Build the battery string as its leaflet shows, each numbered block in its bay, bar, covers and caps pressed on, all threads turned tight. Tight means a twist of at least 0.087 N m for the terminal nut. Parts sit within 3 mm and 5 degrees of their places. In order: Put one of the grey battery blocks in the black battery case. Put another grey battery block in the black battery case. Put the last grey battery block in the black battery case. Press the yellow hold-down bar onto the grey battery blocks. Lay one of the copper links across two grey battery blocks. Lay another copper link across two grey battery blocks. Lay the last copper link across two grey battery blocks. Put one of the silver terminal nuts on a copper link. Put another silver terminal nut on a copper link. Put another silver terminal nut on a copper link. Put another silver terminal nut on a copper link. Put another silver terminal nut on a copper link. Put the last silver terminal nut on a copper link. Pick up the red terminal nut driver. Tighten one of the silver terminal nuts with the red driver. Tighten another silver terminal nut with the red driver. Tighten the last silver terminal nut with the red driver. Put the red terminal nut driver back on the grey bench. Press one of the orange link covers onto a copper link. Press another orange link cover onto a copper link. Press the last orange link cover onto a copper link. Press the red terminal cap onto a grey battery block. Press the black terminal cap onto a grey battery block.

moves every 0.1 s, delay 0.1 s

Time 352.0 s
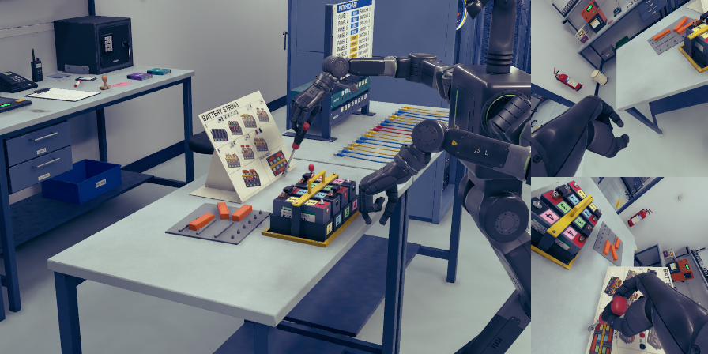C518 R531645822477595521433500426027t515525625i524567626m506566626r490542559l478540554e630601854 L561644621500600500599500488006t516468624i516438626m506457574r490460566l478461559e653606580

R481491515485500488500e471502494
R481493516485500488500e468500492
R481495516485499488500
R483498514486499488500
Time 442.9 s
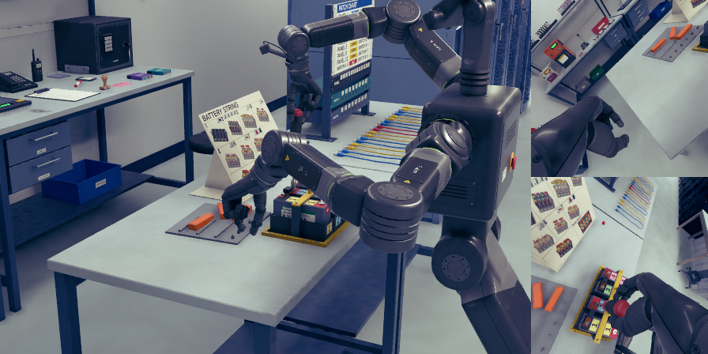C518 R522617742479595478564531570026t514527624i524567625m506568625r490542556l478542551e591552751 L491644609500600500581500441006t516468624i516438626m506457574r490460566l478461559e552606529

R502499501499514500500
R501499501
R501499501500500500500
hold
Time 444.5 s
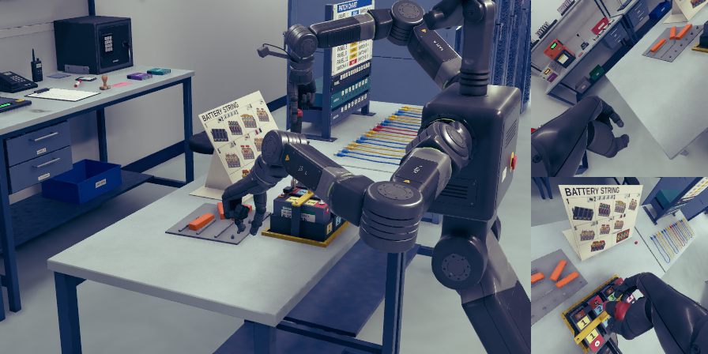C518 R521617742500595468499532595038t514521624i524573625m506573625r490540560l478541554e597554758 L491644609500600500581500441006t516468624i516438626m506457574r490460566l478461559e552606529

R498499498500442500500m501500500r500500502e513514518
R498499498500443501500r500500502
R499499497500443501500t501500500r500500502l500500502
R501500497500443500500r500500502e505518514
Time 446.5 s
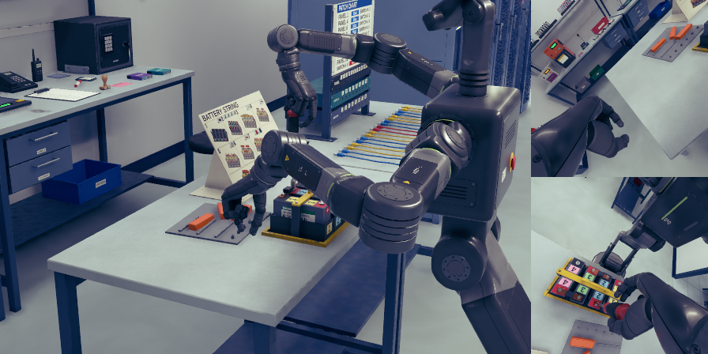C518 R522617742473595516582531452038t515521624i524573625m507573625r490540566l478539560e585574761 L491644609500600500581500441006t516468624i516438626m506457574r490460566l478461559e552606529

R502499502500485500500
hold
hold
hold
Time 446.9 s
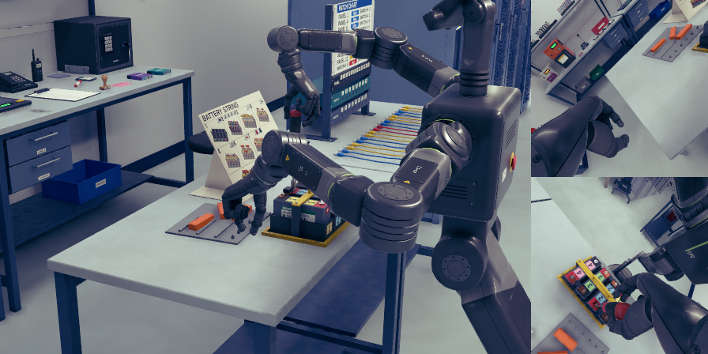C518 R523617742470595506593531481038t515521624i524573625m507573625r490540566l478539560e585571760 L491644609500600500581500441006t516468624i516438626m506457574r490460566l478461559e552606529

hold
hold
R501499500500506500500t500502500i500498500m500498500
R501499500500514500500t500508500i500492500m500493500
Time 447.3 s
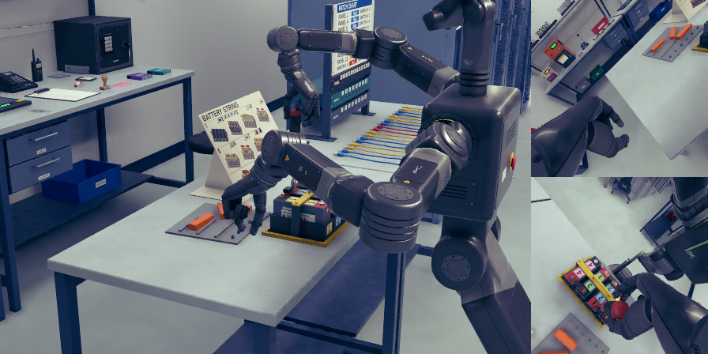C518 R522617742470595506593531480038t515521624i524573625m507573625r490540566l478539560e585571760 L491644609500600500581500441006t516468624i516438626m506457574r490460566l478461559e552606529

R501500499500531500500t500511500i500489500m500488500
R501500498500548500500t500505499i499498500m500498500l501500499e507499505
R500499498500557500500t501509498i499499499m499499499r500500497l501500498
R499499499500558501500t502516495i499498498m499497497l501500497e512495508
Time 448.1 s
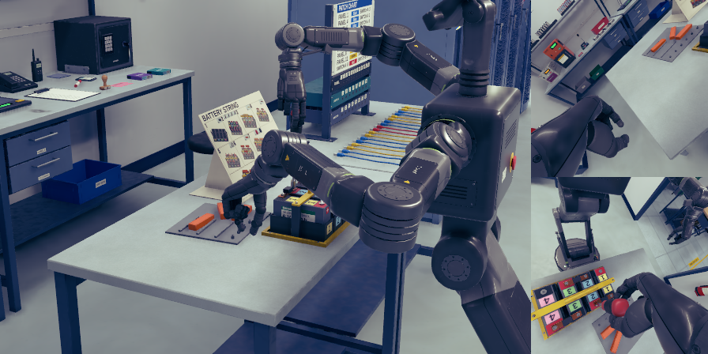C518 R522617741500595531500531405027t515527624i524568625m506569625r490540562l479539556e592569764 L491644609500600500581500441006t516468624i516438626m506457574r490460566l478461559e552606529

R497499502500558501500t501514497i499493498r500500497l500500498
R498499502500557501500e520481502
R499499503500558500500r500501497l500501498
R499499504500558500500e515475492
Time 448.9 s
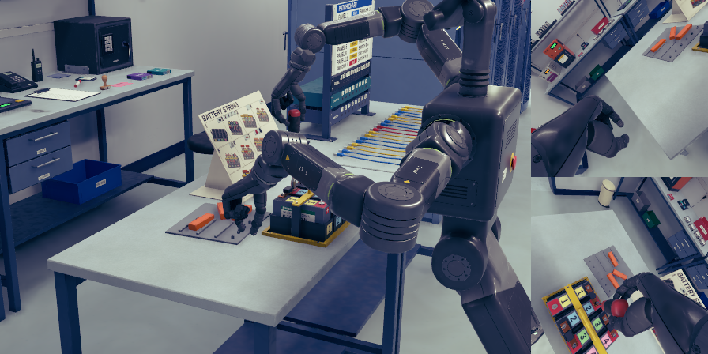C518 R521617741530595496405531511027t515526625i524567625m506569625r490541557l478541552e604552761 L491644609500600500581500441006t516468624i516438626m506457574r490460566l478461559e552606529

R503500504500556499500t502514496r500502499l500501499e494501498
R503500504500557499500e489514506
R503500505499558500500e485515504
R503500504499559500500e484506495
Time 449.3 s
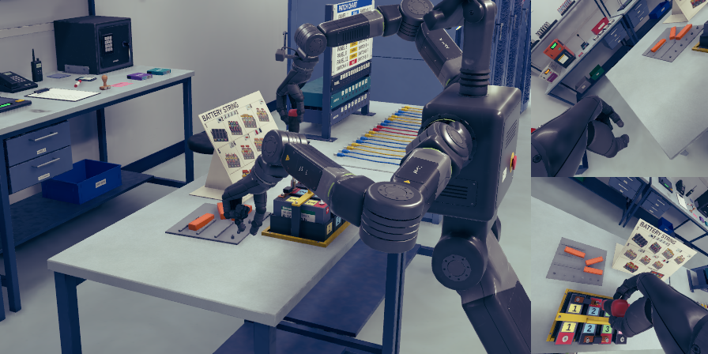C518 R521617742518595475444531577027t515526624i524567625m506569625r490543556l478542551e603551759 L491644609500600500581500441006t516468624i516438626m506457574r490460566l478461559e552606529

R504499502499559499500e482502490
R505499500499559499500e481502488
R505500500499558499500e482501487
R505500499499558499500e484499485
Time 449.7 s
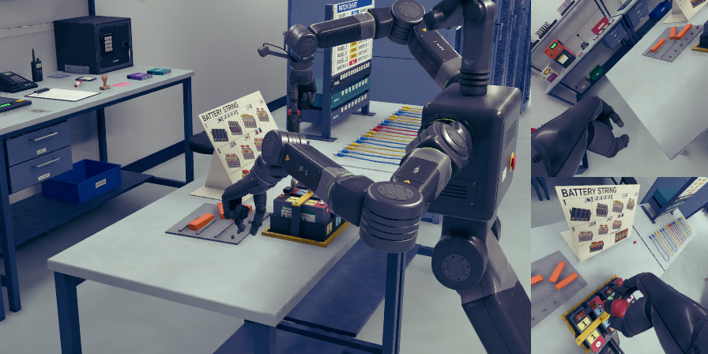C518 R521617743492595470520531593027t515526624i524567625m506569625r490543556l478542551e596553756 L491644609500600500581500441006t516468624i516438626m506457574r490460566l478461559e552606529

R505500499499558499500e485499486
R505500499499556499500e487501488
R503499499500537500500
R502499500500515500500
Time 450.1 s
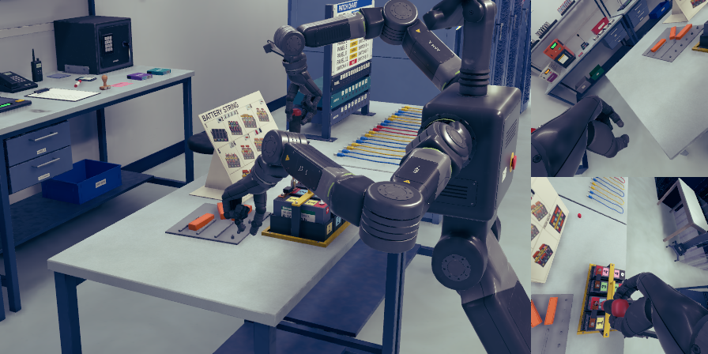C518 R522617742474595484581531550027t515526624i524567625m506569625r490543556l478542551e590552750 L491644609500600500581500441006t516468624i516438626m506457574r490460566l478461559e552606529

hold
hold
R501500501499498500500t501508498i500496499m500496498
R500499501499495500500t500501500i500499500m500499500
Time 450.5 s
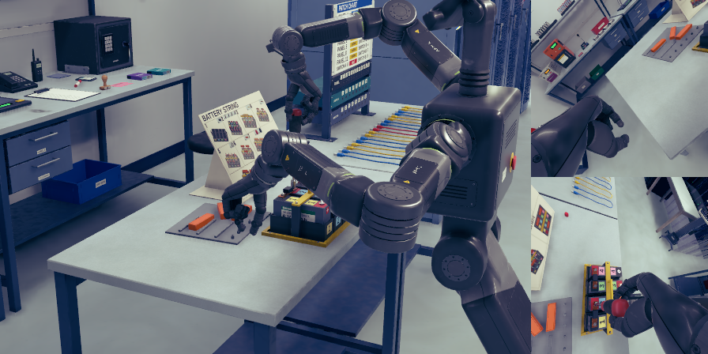C518 R522617742473595485584531546027t515526624i524568625m506569625r490543556l478542551e589552750 L491644609500600500581500441006t516468624i516438626m506457574r490460566l478461559e552606529

R500499501500490501500t500499500i500501500m500501500
R500499502500483501500t500499500i500502500m500502500
R500500502500467501500t500498500i500502500m500503500
R499500503500452500500t500498500i500503500m500503500e511500510
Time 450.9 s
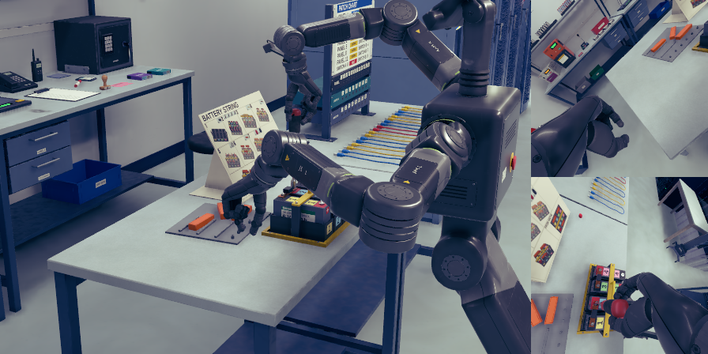C518 R522617742476595480573531561031t515524624i524569625m506570625r490543556l478542551e590553751 L491644609500600500581500441006t516468624i516438626m506457574r490460566l478461559e552606529

R498499502500444500500t500497500i500503500m500503500
R497498501500444500500t500497500r500498502l500499502
R497499500500443501500r500499504l500499503e515505517
R498500500500443501500r500498507l501498506
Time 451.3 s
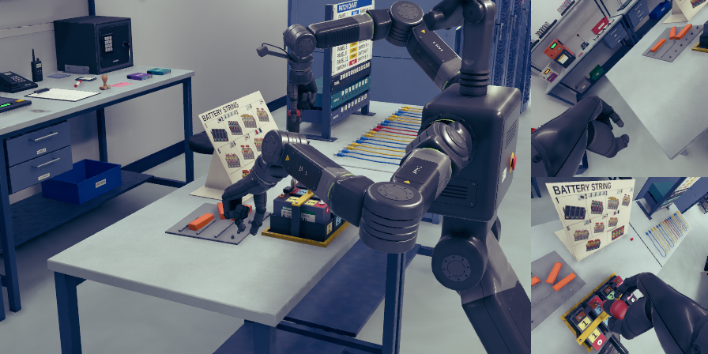C518 R521617742498595469507531595037t515521624i524572625m506573625r490542557l478541552e595554756 L491644609500600500581500441006t516468624i516438626m506457574r490460566l478461559e552606529

R498499499500442501500l501499504
R498500498500443500500r500500504l500500503e512514517
R499499498500443500500r500500502l500500502
R500499497500442501500r500500502e508516515
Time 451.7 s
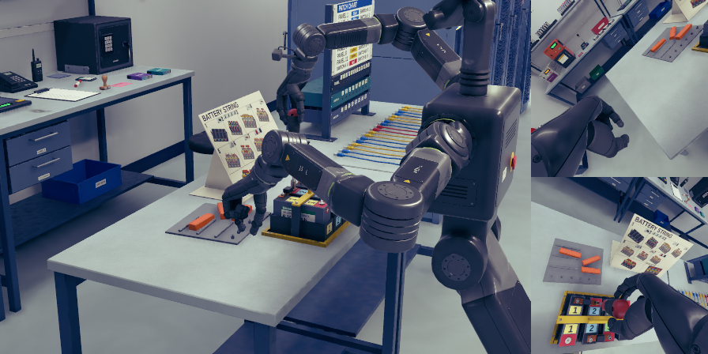C518 R521617742522595477435532569038t515520624i524573625m506573625r490541563l478540557e601558764 L491644609500600500581500441006t516468624i516438626m506457574r490460566l478461559e552606529

R500499497500442501500
R501499498500443501500r500500502l501500501
R502500498500443500500r500499501e497520508
R502500498500443501500
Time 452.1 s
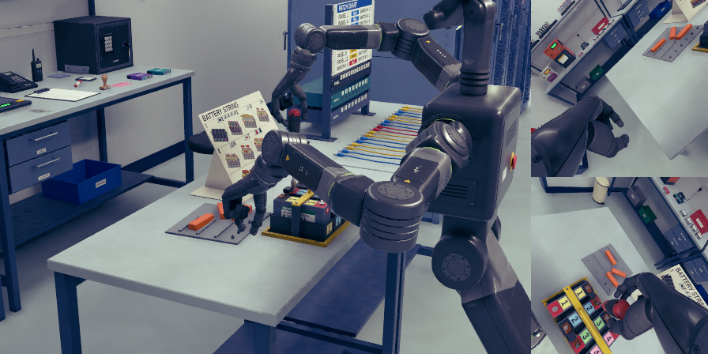C518 R521617741531595501405531497038t515520624i524573625m506573625r490541565l479540558e602566769 L491644609500600500581500441006t516468624i516438626m506457574r490460566l478461559e552606529

R503500498500443501500l500499501e490516502
R504499498500442500500
R505499498500442500500
R505500499500443500500e484512494
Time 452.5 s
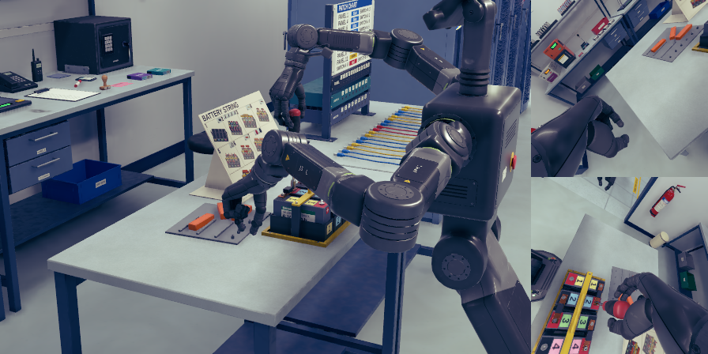C518 R521617741520595523439531427038t515520624i524573625m506573625r490540566l479539559e598573770 L491644609500600500581500441006t516468624i516438626m506457574r490460566l478461559e552606529

R505500501500443501500e482507491
R505499501500443500500e481506489
R505499502500443500500e480505488
R504499503500443500500e483503488
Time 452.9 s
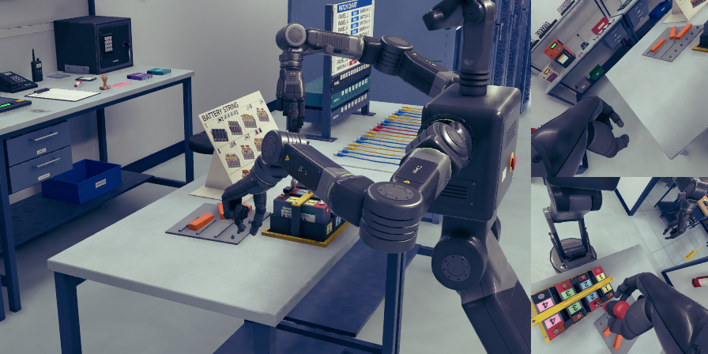C518 R522617741496595530512531406038t515520624i524573625m506573625r490540566l479539560e591578767 L491644609500600500581500441006t516468624i516438626m506457574r490460566l478461559e552606529

R504500503501443500500e485500488
R504499503501442500500e491487487
R503499504500443500500e498476487
R503498505500447500500e499480490
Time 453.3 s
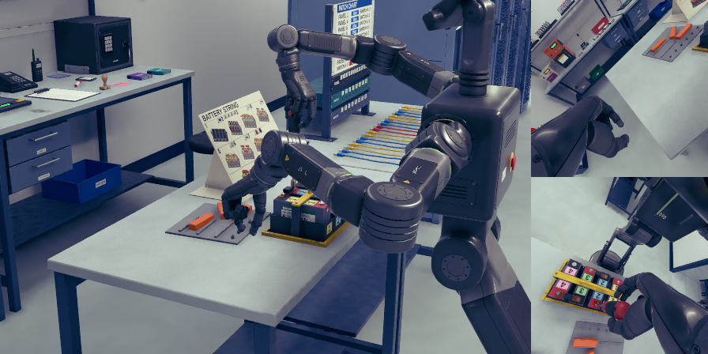C518 R522617742475595517578531446038t515520624i524573625m506573625r490540566l479539560e585576762 L491644609500600500581500441006t516468624i516438626m506457574r490460566l478461559e552606529

R502499503500466500500e499492495
R502500501500486500500
R501499501
R501499501
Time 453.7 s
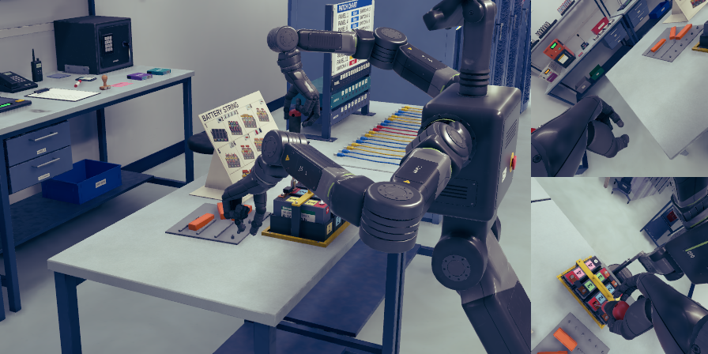C518 R523617742470595506593531481038t515520624i524573625m506573625r490540566l479539560e585571760 L491644609500600500581500441006t516468624i516438626m506457574r490460566l478461559e552606529

hold
R501499500500501500500t500503500i500497500m500498500
R501499500500506500500t500509500i500492500m500492500
R501499500500514500500t500511500i500489500m500488500
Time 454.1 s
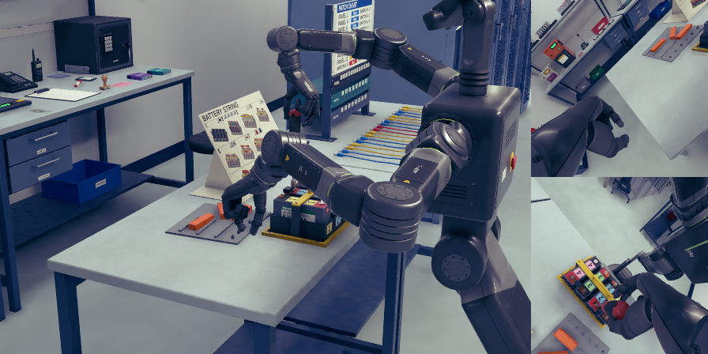C518 R522617742470595506593531480035t515522624i524571625m506572625r490540566l479539560e585571760 L491644609500600500581500441006t516468624i516438626m506457574r490460566l478461559e552606529

R501500499500531500500t500504499i499499499m500498499
R501500498500548500500t501510497i499499499m500498498r500501498l500501498e505498504
R500500498500556501500t502516495i499498498m500497497r500500497l501500497
R499499498500558501500t502514496i499496499m500495498r500500497l501501497e513494508
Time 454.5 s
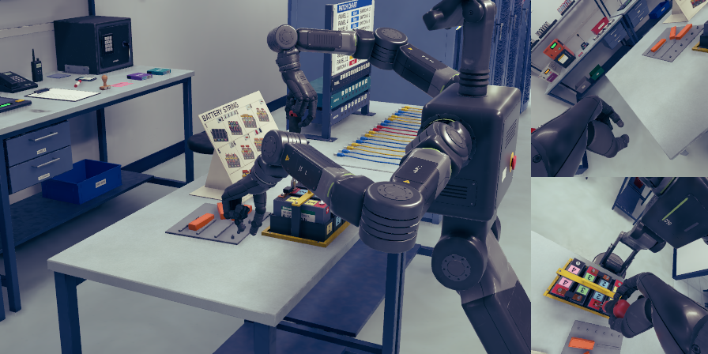C518 R522617741477595521571531436029t515525624i524568625m506570625r490540565l478539558e586572761 L491644609500600500581500441006t516468624i516438626m506457574r490460566l478461559e552606529

R499499498499558500500i499493499m500492498r500500497l501501497
R498499499499558500500r500500497e517492509
R497499500500558501500r500500497l500500498
R497499501500557501500r500500497l500500498
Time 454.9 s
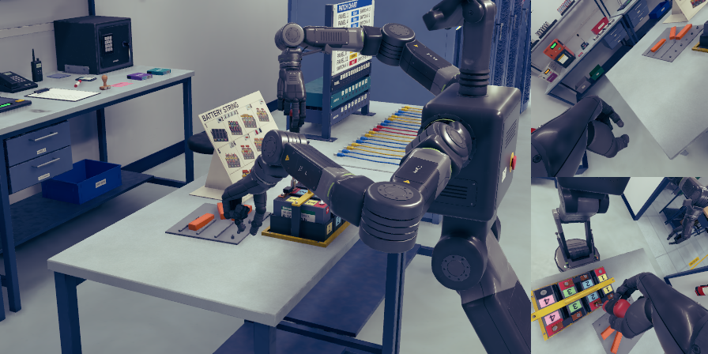C518 R522617741501595531500531405028t515526624i524568625m507570625r490540561l479540555e592569764 L491644609500600500581500441006t516468624i516438626m506457574r490460566l478461559e552606529

R498499502500558500500e520486505
R498499503500559500500t502514497r500501497l500501498
R498499503500558500500e518477497
R499499504501557500500
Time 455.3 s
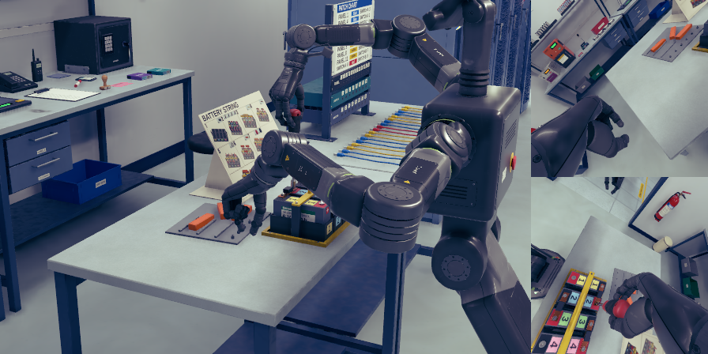C518 R521617741524595520429531437028t515525624i524567625m507569625r490541558l479541553e599564766 L491644609500600500581500441006t516468624i516438626m506457574r490460566l478461559e552606529

R499499504501558500500t501514497r500501499l500501499e511472487
R500499504500558500500e507471482
R501499504500556500500e503472478
R502499504500557500500r499501499e499484485
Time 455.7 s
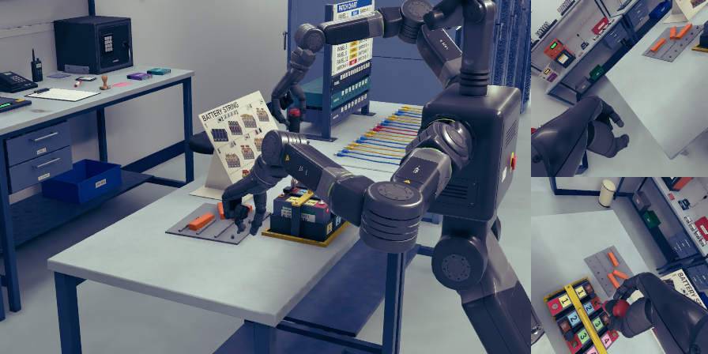C518 R521617742531595496406531511028t515526624i524567625m507569625r490542557l478542551e604553762 L491644609500600500581500441006t516468624i516438626m506457574r490460566l478461559e552606529

R502500504500557500500e494502498
R503500504500557499500e489514506
R503500505500558499500e485511501
R504500504500559499500e483505494
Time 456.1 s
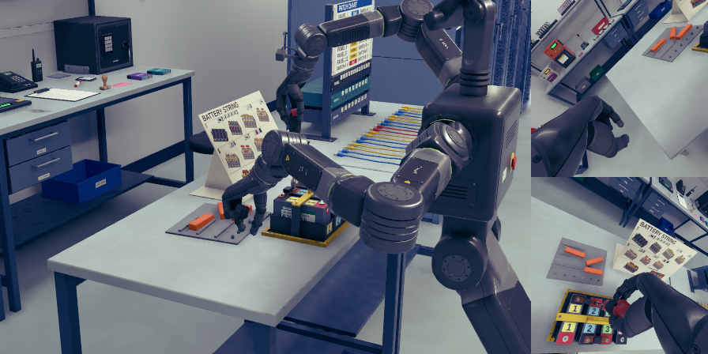C518 R521617742518595475444531577028t515526624i524567625m507570625r490542556l478542551e603551759 L491644609500600500581500441006t516468624i516438626m506457574r490460566l478461559e552606529

R504500501499558499500e483498487
R505500500499558500500e483495483
R505499500500559500500e483502488
R505500500500558499500
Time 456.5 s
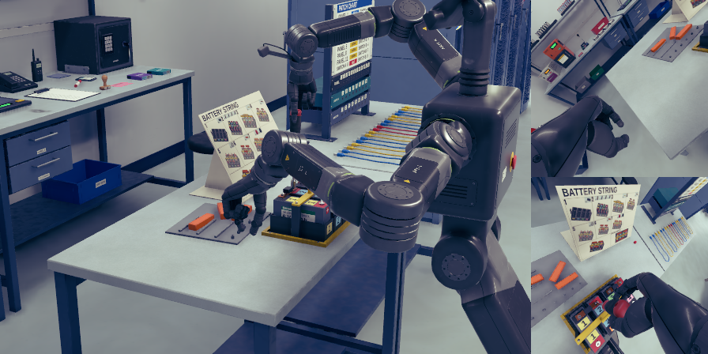C518 R521617742493595470520531593028t515526624i524567625m507569625r490542556l478542551e596551755 L491644609500600500581500441006t516468624i516438626m506457574r490460566l478461559e552606529

R505500500499558499500
R504500499499555500500
R503500500499537500500
hold
